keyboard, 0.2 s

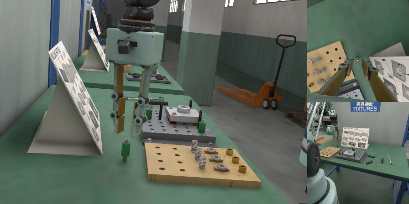R -39 265 895, 0 100 0, -91 0 41, 36. Camera 351, 2 22 98, 99 -10 0

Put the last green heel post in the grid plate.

-
